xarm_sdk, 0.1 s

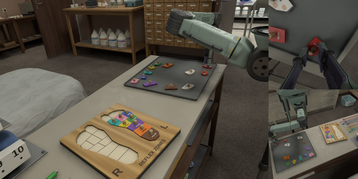R 469 -432 44, 0 0 -100, 35 -94 0, 24. Base. Camera 313 778 503, 43 -77 -47, -89 -46 -7
arm.set_servo_cartesian([469.2, -432.2, 43.6, -179.9, 0.1, 20.4])
arm.set_gripper_position(168)
base.move(0.0, 0.0, 0.0)

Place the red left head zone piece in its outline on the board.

arm.set_servo_cartesian([469.1, -432.2, 36.2, -179.9, 0.1, 20.4])
base.move(-0.1, -0.1, 0.0)
